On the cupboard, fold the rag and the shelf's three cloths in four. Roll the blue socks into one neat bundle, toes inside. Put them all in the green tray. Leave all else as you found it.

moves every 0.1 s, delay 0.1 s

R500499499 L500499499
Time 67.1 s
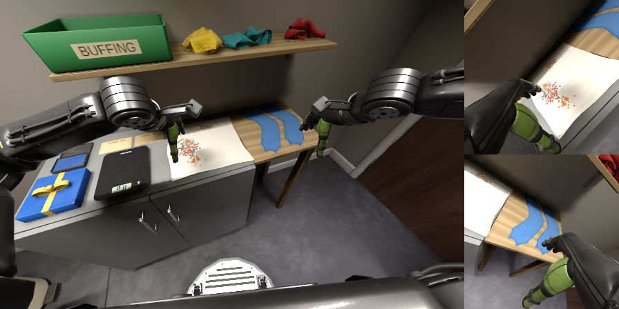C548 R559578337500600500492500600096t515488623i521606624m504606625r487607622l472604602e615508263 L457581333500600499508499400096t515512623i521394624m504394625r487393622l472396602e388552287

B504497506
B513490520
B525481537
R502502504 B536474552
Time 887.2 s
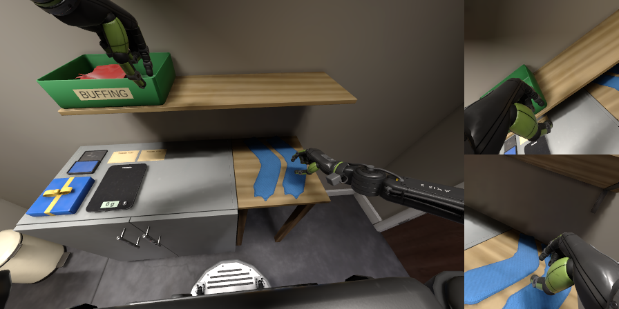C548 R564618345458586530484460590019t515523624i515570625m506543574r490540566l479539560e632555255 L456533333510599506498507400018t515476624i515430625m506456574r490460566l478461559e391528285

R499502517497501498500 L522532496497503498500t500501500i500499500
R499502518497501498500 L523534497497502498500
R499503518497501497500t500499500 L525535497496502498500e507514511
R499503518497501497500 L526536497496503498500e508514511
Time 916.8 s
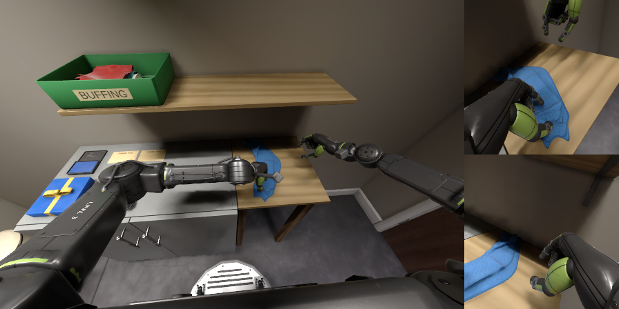C548 R576619364453585525480462590022t515521624i515572626m506544574r490541566l479539560e628568262 L532634331529595489463501407021t515478624i515428625m506457574r490460566l478461560e432583303

R503499494500500501500 L506499507500503501500
R505498493 L509499510501504502500t500505500i500495500
R508498491 L512499512501505502500t500504500i500496500
R509499489501500501500 L513499513501506502500t500505500i500495500
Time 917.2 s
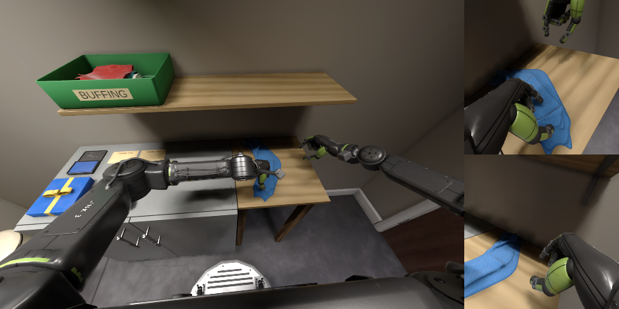C548 R578619362452584525480462590022t515521624i515572626m506544574r490541566l479539560e629567260 L535634335527596488459500409031t515485624i515422625m506457574r490460566l478461560e436582304

R509499488 L513499514501506502500t500505500i500496500
R510499488 L512500514501506502500t500505500i500495500e519490505
R510499488501499501500 L511501514501505501500t501504500i500496500
R510499487 L510500513501504501500t501504500i500496500
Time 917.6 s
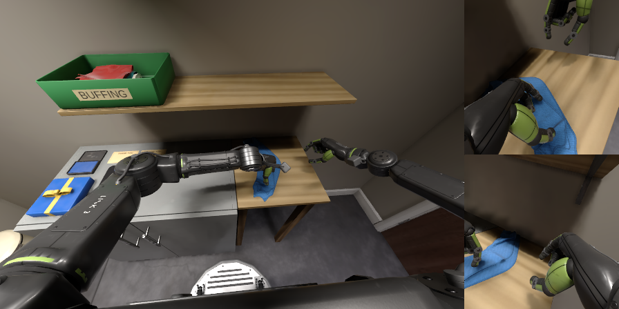C548 R582619357452584526481461590022t515521624i515572626m506544574r490541566l479539560e630565255 L540635341523596487451499413040t515491624i515416625m506457574r490460566l478461560e444578306

R510499487500500501500 L508500509501503501500t500505500i500496500
R509499489500500501500 L506500506501502501500
R507499490e501499494 L503501504501501500500i500498500
R506499492 L501503502
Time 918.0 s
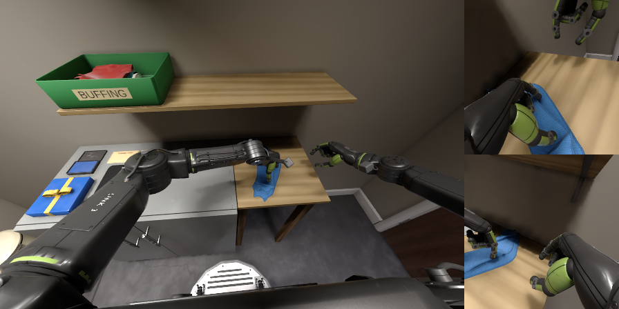C548 R586618353450582526481460590022t515521624i515572626m506544574r490541566l479539560e631561251 L544635346520597486446499416048t515496624i515411625m506457574r490460566l478461560e450576306

R504499493 L500505501
R503498496 L500505501
R501499497500499501500 L500504500
L500503499
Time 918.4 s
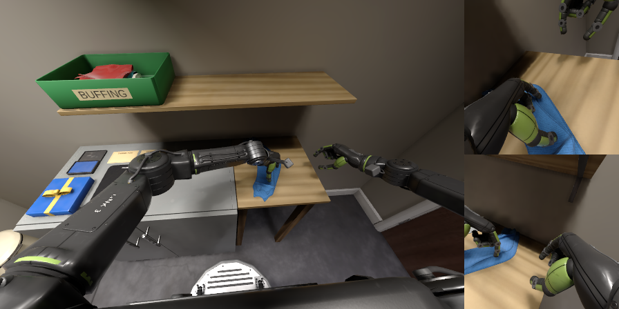C548 R589619350450582526481460589022t515521624i515572626m506544574r490541566l479539560e632560249 L545638347521597487446500416049t515497624i515410625m506457574r490460566l478461560e451578306

R499499498500500500500
hold
hold
hold
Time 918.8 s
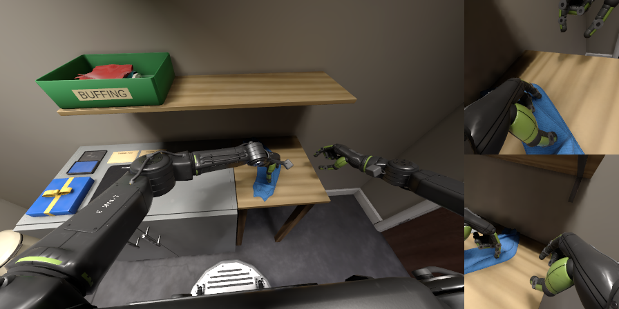C548 R589619350449582526480460589022t515521624i515572626m506544574r490541566l479539560e632560249 L545639347521597487446500416049t515497624i515410625m506457574r490460566l478461560e451578305

hold
R499499498
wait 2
R500498498
hold
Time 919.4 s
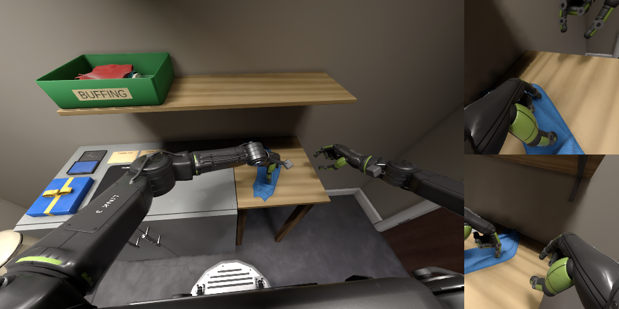C548 R589619350449582526480460589022t515521624i515572626m506544574r490541566l479539560e632560249 L545639347521597487446500416049t515497624i515410625m506457574r490460566l478461560e451578305

L499498499
L498496498
L498494496
L498493495
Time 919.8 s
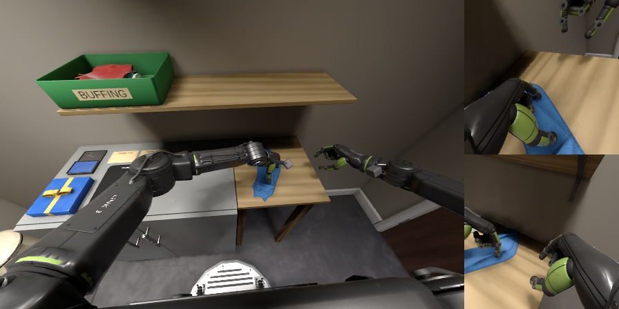C548 R589619350449582526480460589022t515521624i515572626m506544574r490541566l479539560e632560249 L545638347521597487446500416049t515497624i515410625m506457574r490460566l478461560e451578305

L498494493
L496496491500501500500
L496498489500502500500
L495500489500503500500
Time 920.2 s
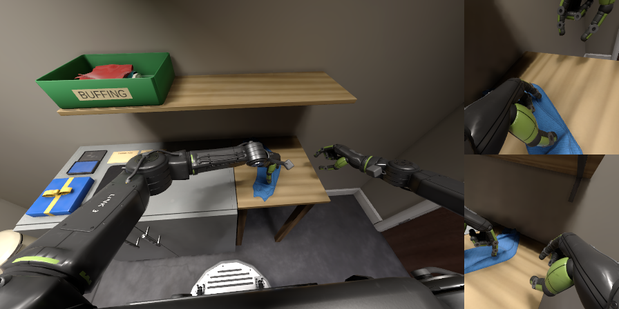C548 R589619350449582526480460589022t515521624i515572626m506544574r490541566l479539560e632560249 L544636345521597487446500416049t515497624i515410625m506457574r490460566l478461560e449578306

L495501488500504501500
L495501490500503501500
L496501492500502500500
L498503496
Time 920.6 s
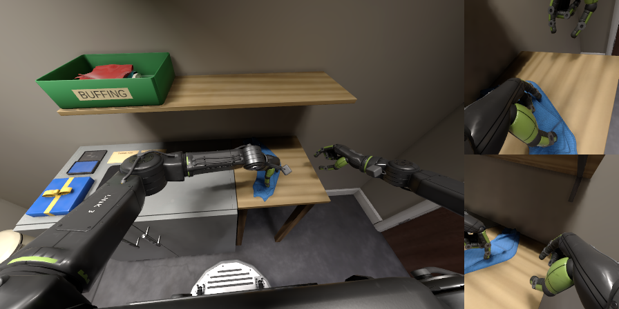C548 R589619350449582526480460589022t515521624i515572626m506544574r490541566l479539560e632560249 L542637340519597486442500419049t515497624i515410625m506457574r490460566l478461560e446578306

L499505499
L499505499e503499500
L499503499
L499501500
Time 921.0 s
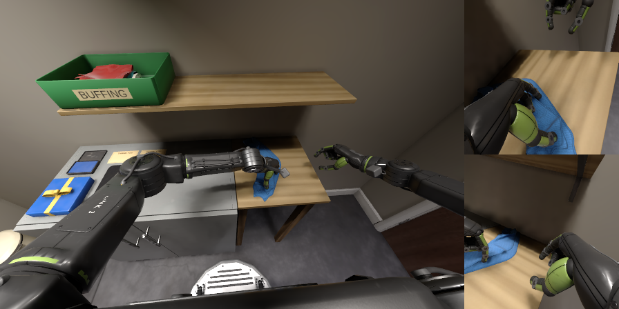C548 R589619350449582526480460589022t515521624i515572626m506544574r490541566l479539560e632560249 L542639339519597486441500419049t515497624i515410625m506457574r490460566l478461560e445579305

hold
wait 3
L499499499
L499500499
L500501499
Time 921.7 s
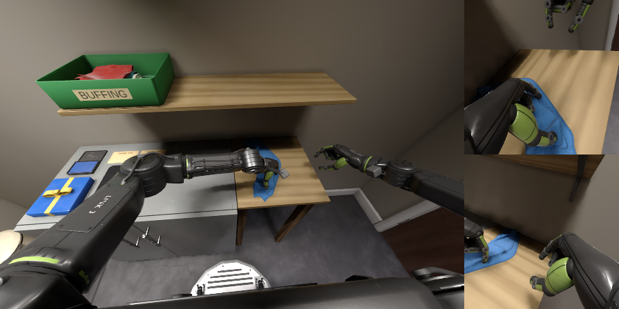C548 R589619350449582526480460589022t515521624i515572626m506544574r490541566l479539560e632560249 L542640339519597486441500419049t515497624i515410625m506457574r490460566l478461560e445579305

hold
L499500498
L499500498
hold
L499500498t500502501i500498500
hold
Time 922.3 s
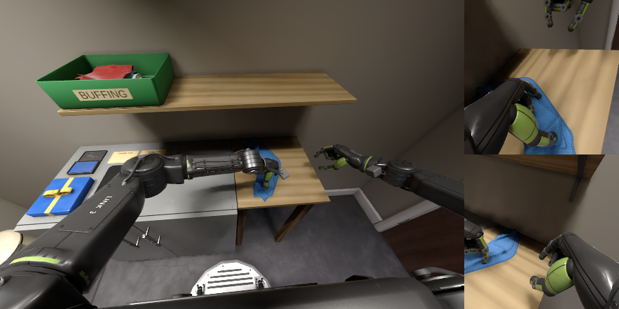C548 R589619350449582526480460589022t515521624i515572626m506544574r490541566l479539560e632560249 L542641339519597486441500419049t515497624i515410625m506457574r490460566l478461560e446580305

L498501497t500504500i500496500
L497501496t500504500
L497500496t500507499i500496500
L497500497t500506499
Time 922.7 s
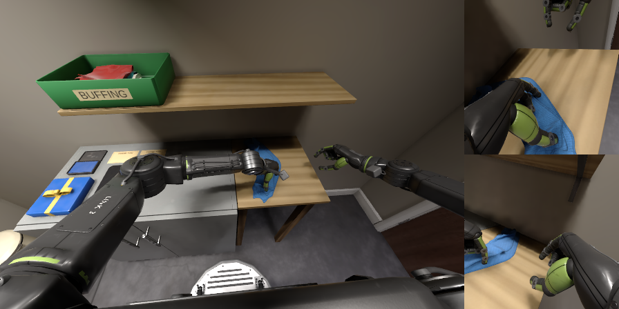C548 R589619350449582526480460589022t515521624i515572626m506544574r490541566l479539560e632560249 L542641338519597486441500419055t515501625i515406625m506457574r490460566l478461560e445580305

L497501497t500508499i500496500
L497501497
L497500497t499507499i500496500
L497500497
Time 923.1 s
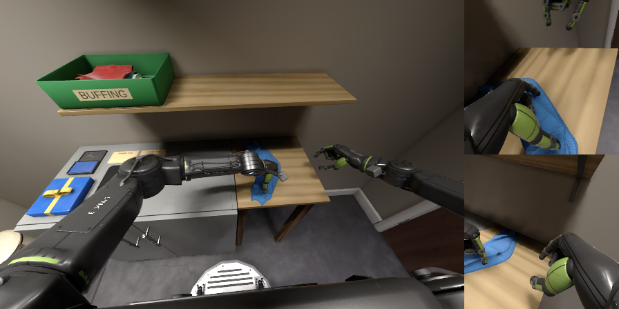C548 R589619350449582526480460589022t515521624i515572626m506544574r490541566l479539560e632560249 L541641338519597486441500419065t516509624i515401625m506457574r490460566l478461560e444580305

L498500497t499504498i500497499
L498500496
L498500496t499504498i500496499
L498500497t500503498
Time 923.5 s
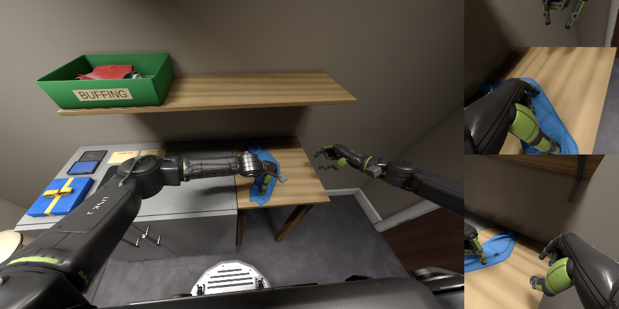C548 R589619350449582526480460589022t515521624i515572626m506544574r490541566l479539560e632560249 L540641337519597486441500419070t515512622i515398625m506457574r490460566l478461560e443580305

L498500498t500502499
Lt500499500
Lt500497501
Lt500495502
Lt500494502
Lt501492502
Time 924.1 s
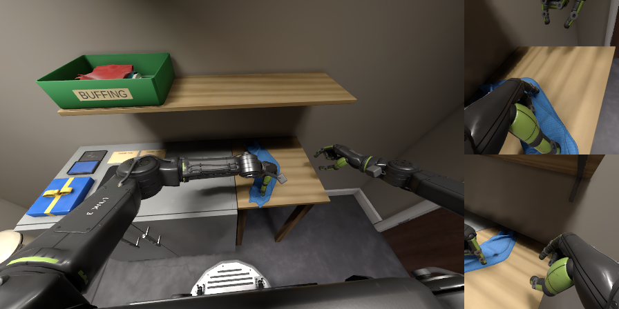C548 R589619350449582526480460589022t515521624i515572626m506544574r490541566l479539560e632560249 L540641336519597486441500419072t515513622i515394624m506457574r490460566l478461560e443581305

Lt501492502
R499499499
Lt499496501
Lt499498500
Lt499499500
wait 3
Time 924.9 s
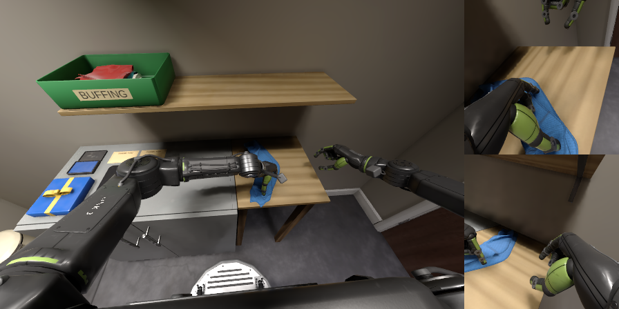C548 R589619350449582526480460589022t515521624i515572626m506544574r490541566l479539560e632561249 L540641336519597485441499419068t516509623i515394624m506457574r490460566l478461560e443581305

hold
hold
Lt498498500
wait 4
L500500498t498498501
L501500497500498500500
L501500496500497500500
L502500494500497500500t500499500
L503500494500497500500
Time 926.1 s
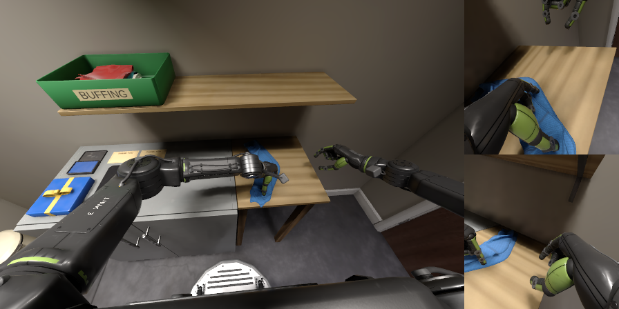C548 R589619350449582526480460589022t515521624i515572626m506544574r490541566l479539560e632560249 L540641336519597485443499418068t514508623i515394624m506457574r490460566l478461560e443581305

L503500494500497500500t502500500
L502500494500496500500
L502499494500496500500t502500500i500501500
L502499494499497500500t502499500
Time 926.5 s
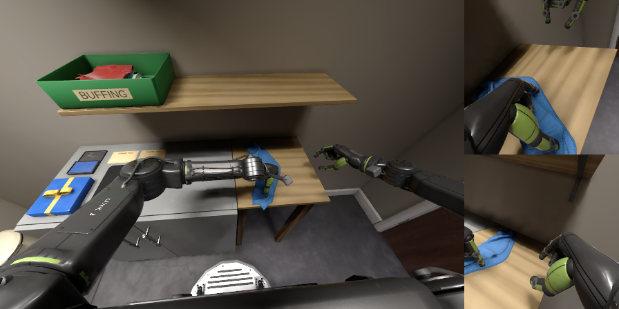C548 R589619350449582526480460589022t515521624i515572626m506544574r490541566l479539560e632560249 L541641333519597485448498415068t514508623i515394624m506457574r490460566l478461560e445582304

L503500494499497500500
L503500495499496500500
L502500494500497500500t501500500
L502500494500497500500
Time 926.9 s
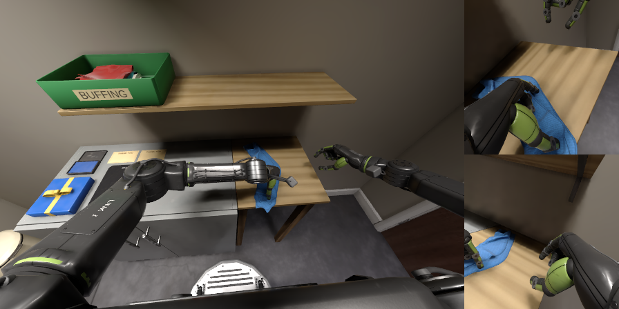C548 R589619350449582526480460589022t515521624i515572626m506544574r490541566l479539560e632560249 L543641332519597485452496412067t516507623i515394623m506457574r490460566l478461560e446583304

L502499494499497500500i501502501
L502499495499497501500
L503500495499497501500
L503500494t500501501i500503501
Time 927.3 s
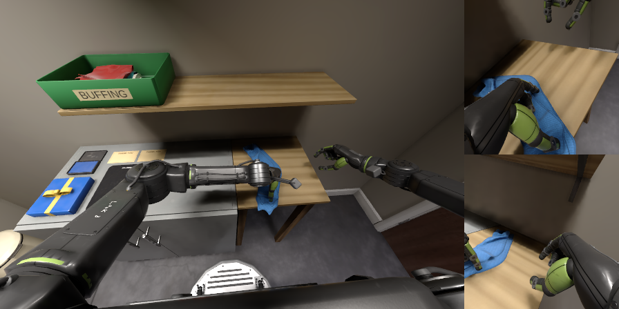C548 R589619350449582526480460589022t515521624i515572626m506544574r490541566l479539560e632560249 L544641330520597485456495410067t516507623i515394623m506457574r490460566l478461560e448584303

L503500494t499503501i500504501
L503501493499500500500t499504500i500505501
L503501493498500501500i500505501
L503500494t500502499i501506502
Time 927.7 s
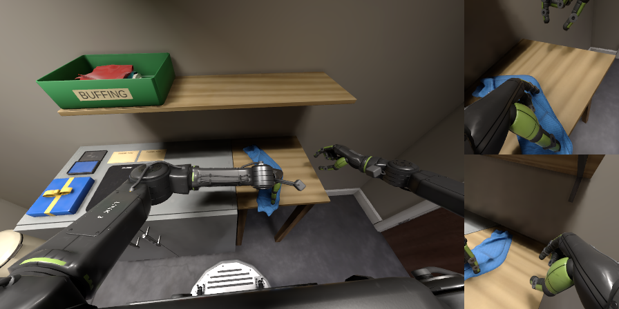C548 R589619350449582526480460589022t515521624i515572626m506544574r490541566l479539560e632560249 L545641328520597485458495409069t515510624i515395624m506457574r490460566l478461560e449585303

Li501507502
Li501508502
Li500508502
Li500508502
Li500508502
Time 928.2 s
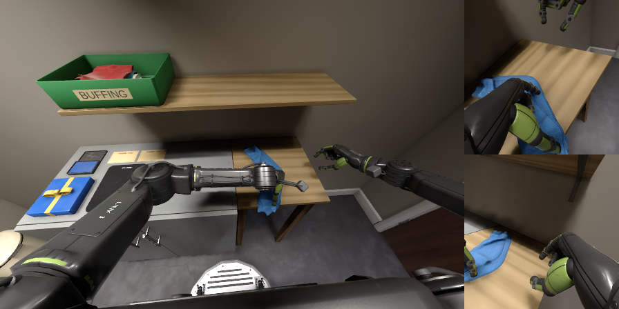C548 R589619350449582526480460589022t515521624i515572626m506544574r490541566l479539560e632560249 L546641327519597484458494409069t515512623i516399625m506457574r490460566l478461560e450585303

Li500508502
Li500508502
Li499507501
hold
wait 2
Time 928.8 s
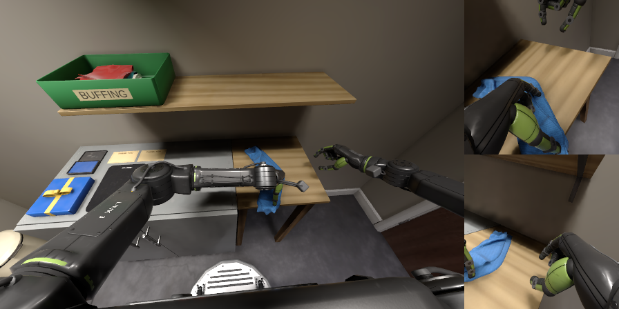C548 R589619350449582526480460589022t515521624i515572626m506544574r490541566l479539560e632561249 L547641327520597485458494410067t515512623i515404626m506457574r490460566l478461560e450585303

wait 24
Li499505501
hold
Lt500497501i499509502
L498501499i499507501
L497498499t500497502i500510502
L497493498i500506501
L498488498t500497501i500503501
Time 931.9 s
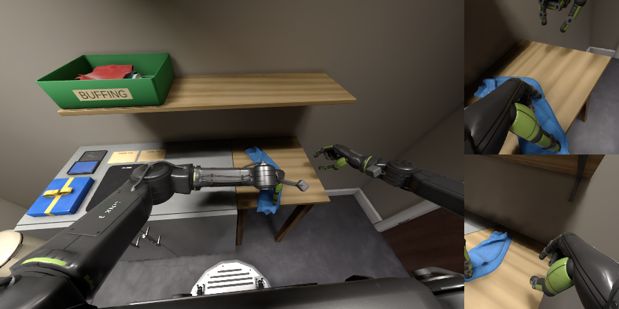C548 R589619350449582526480460589022t515521624i515572626m506544574r490541566l479539560e632561249 L546640327519597484458493410061t515510624i515410628m506457574r490460566l478461560e450584303

L498485499t500495501i500495499m500500499
L497485499t500492502i500498499m500500497r500500498l501499498
L495488499501501500500t500501500i500490498m500499500r499500500l501500500
L493492499501502499500t500497501i500494499m500499500r500500499l500500499
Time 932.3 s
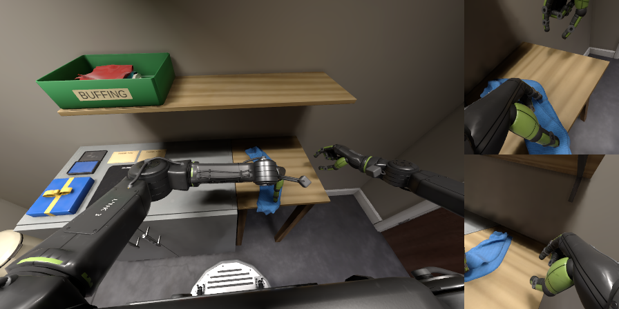C548 R589619350449582526480460589022t515521624i515572626m506544574r490541566l479539560e632560249 L545635326519597484458493410055t516504625i515411628m506457573r490460565l479461559e449582304

L488493500503503499500t500499499i500493498m500500502r500500501l500500501
L482493501505505498500t500499499
L476494502506507497500t499501499e471496501
L471495502507508497500t499498499i500497498e466496499
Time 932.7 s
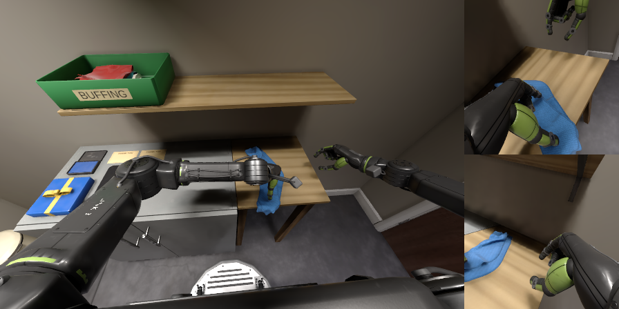C548 R589619350449582526480460589022t515521624i515572626m506544574r490541566l479539560e632560249 L539632327520597488452499412056t516503625i515407627m506457574r490460566l479461559e442581305

L468495502508509496500t500496500i500501498e461498495
L465495502510510496500t500496500i500502498e458497492
L462496503510511496500t500495500i500491498
L461496503510511496500t500493500i500498500m500500499
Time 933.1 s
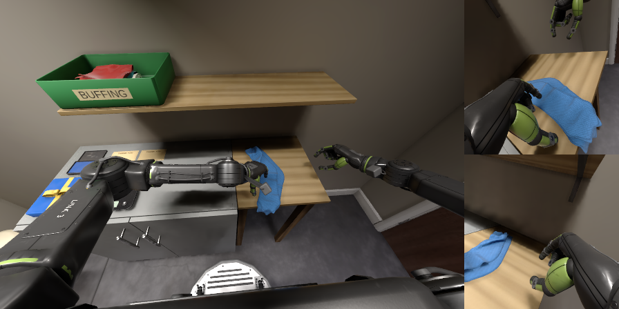C548 R589619350449582526480460589022t515521624i515572626m506544574r490541566l479539560e632560249 L527630329524597497442512419051t515499625i515409626m506457575r490460566l479461559e425579303

L461496503511511495500t500496500i500503500m500500499
L461496503511512495500t500499500i500501500
L461497504511511496500t500494500i500503500m500500499r500500499l500500499
L462497504510511496500t500496500i500509499m500500501r500500501l501500500
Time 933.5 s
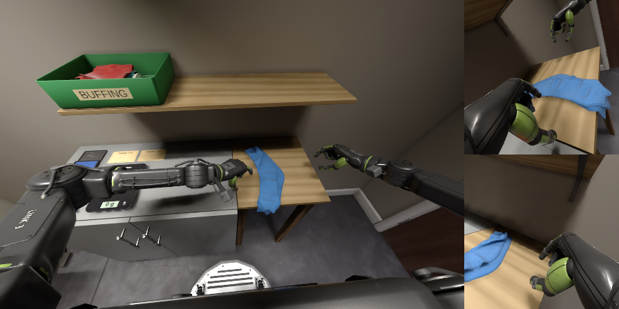C548 R589619350449582526480460589022t515521624i515572626m506544574r490541566l479539560e632560249 L508628331532594510430531436048t515494625i515406626m506457574r490460566l479461559e405577295

L464498503509510496500i500509499r500500501
L467497503509509496500t500499500i500498500m500500501l500500501
L472498502508508497500t500491499i500502500m500500499r500500498l500500499
L477498502506507497500t500497500i500504500m499500500r500500499l499500500
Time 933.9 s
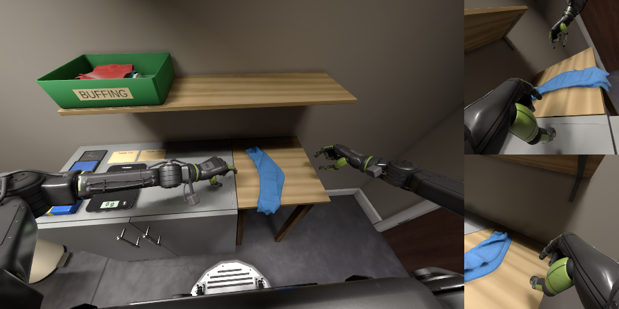C548 R589619350449582526480460589022t515521624i515572626m506544574r490541566l479539560e632560249 L494627333540590519424544452041t515490625i515412626m506457574r490460566l479461560e391571286

L482499502504505498500t500501500i500499500m499500500l500500501
L488499501503503499500t500496500i500504500m500500499l501500500
L493499500502502499500t500499500i500504500m501500500r500500501l501500500
Li500503500
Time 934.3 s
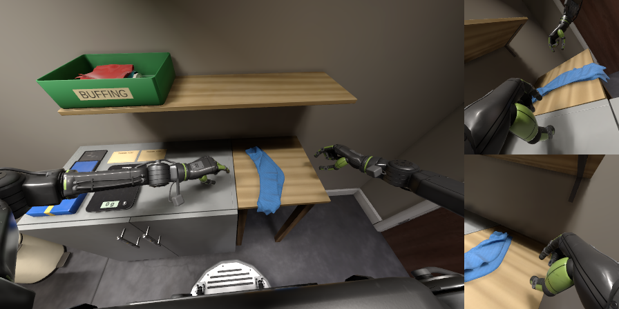C548 R590619350449582526480460589022t515521624i515572626m506544574r490541566l479539560e632560249 L488627334543587522422549460036t515486624i515415626m506457574r490460565l479461560e387566284

L499499499t500499500i500501500
Lt500495500i500505500m500500499r500500499l500500499
Lt500501500i500500499m499500500r500499500l500500501
Li500501500l500500501
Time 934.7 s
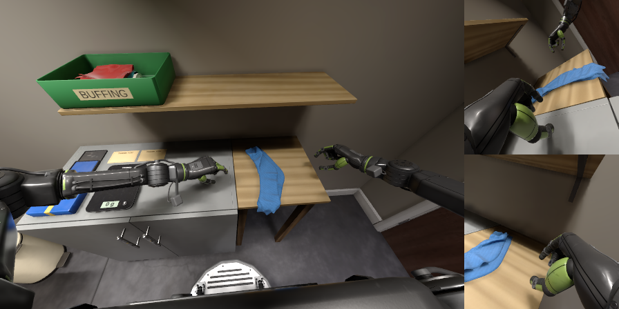C548 R590619350449582526480460589022t515521624i515572626m506544574r490541566l479539560e632560249 L487627335544587522422549461030t515483624i515420626m507457574r490460566l479461559e387566283

R499499498 Lm500500501
R498500498
R497501497499500499500 Lr500501500l500500499
R497501496498499498500
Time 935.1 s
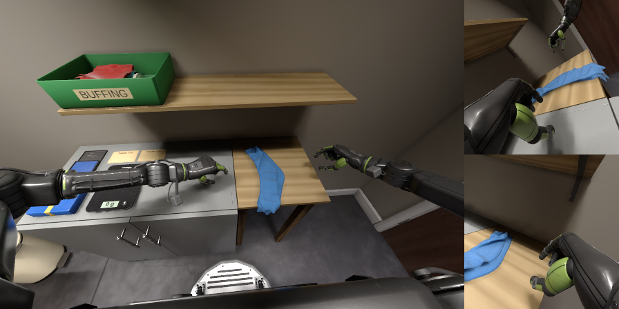C548 R589619350449582526480460589022t515521624i515572626m506544574r490541566l479539560e632561249 L487627334544587522422549461032t515485624i515421626m506457574r490459566l479461560e387566283

R497502496497499498500e500501499
R496503495497499498500
R496504494496499498500
R497505494496499497500
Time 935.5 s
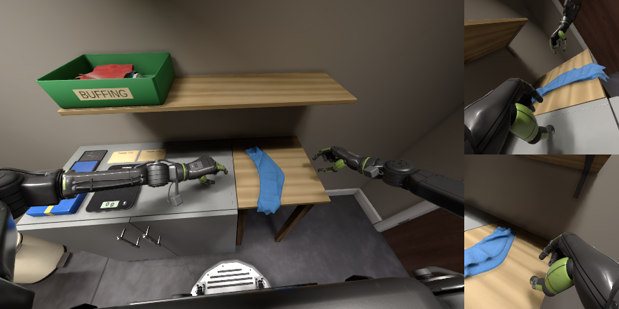C548 R588621348451585521478465591022t515521624i515572626m506544574r490541566l479539560e632560249 L487627334544587522422549461032t515486624i515421626m506457574r490460566l479461559e387566283

R497505494496500496500
R497505494496500496500
R498505494496500496500
R499506494496500496500
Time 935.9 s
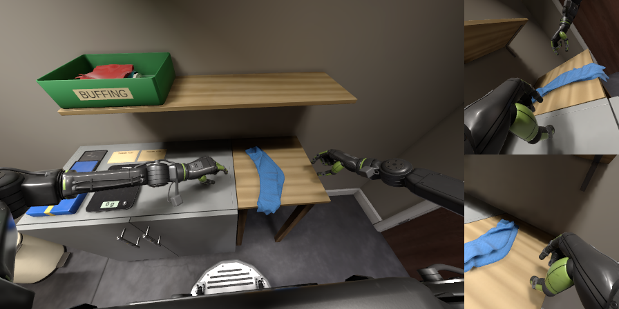C548 R587624346456589515476472593022t515521624i515572626m506544574r490541566l479539560e633559250 L487627334544587522422549461032t515486624i515421626m506457574r490460566l479461559e387566283

R499506494496501495500
R500505494496501494500
R501504494497501494500
R502504494498502494500
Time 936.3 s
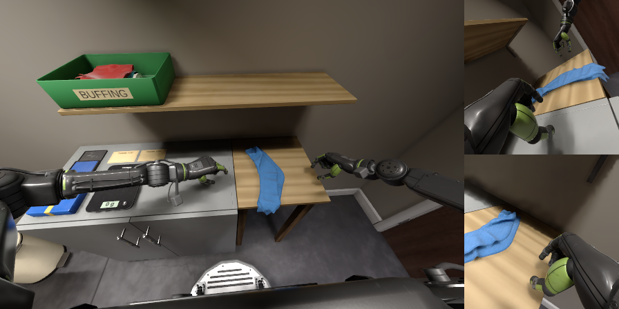C548 R588627344462592510475479595022t515521624i515572626m506544574r490541566l479539560e633557250 L487627334544587522422549461032t515486624i515421626m506457574r490460566l479461559e387566283

R502503495498503495500
R503502496499503495500
R503501497500503494500
R503500498500503495500
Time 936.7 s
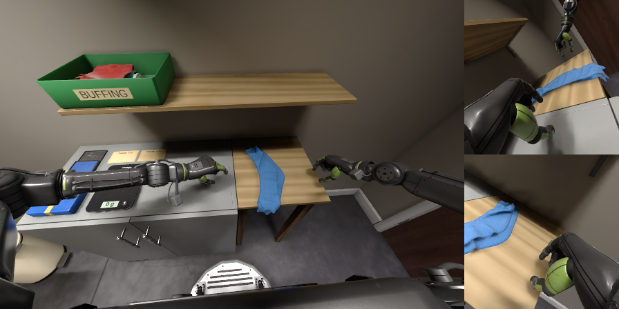C548 R590630342471595509478484596022t515521624i515572626m506544574r490541566l479539560e633555250 L487627334544587522422549461032t515486624i515421626m506457574r490460566l479461559e387566283

R503499498501504495500
R503497498502504496500
R502496498503503497500
R501495499504503497500
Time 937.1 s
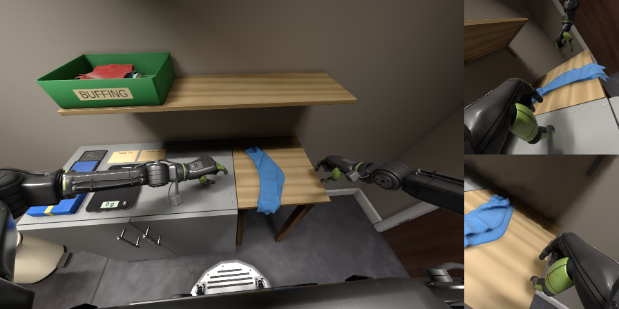C548 R592630341479597512483484597022t515521624i515572626m506544574r490541566l479539560e633553250 L487627334544587522422549461032t515486624i515421626m506457574r490460566l479461559e387566283

R500494499504503498500e501497496 Le501500500
R499493498505502499500e501498496
R498491498506502499500e501498494 Le501500500
R496492497505502500500
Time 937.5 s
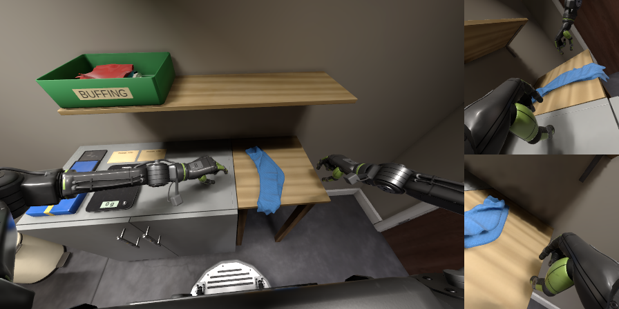C548 R593627342483596520486477596022t515521624i515572626m506544574r490541566l479539560e633551249 L487626334544587522422549461032t515486624i515421626m506457574r490460566l479461559e387565283

R495491498505501501500
R493493496505500502500
R492491495505500503500
R491491494504499503500
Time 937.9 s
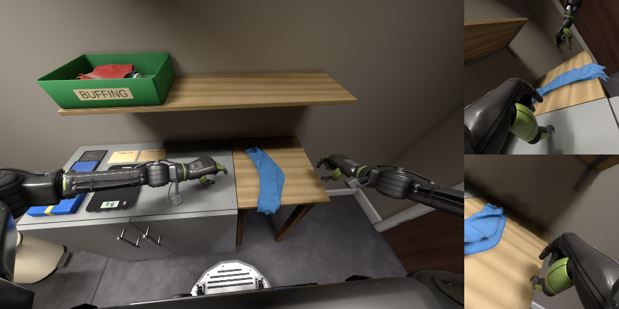C548 R590624341481594528488469594022t515521624i515572626m506544574r490541566l479539560e633550246 L487627335544587522422549461032t515486624i515421626m506457574r490460566l479461559e387566283

R491492494504498503500
R489492493504498504500
R489493493503498504500
R489493492502498504500
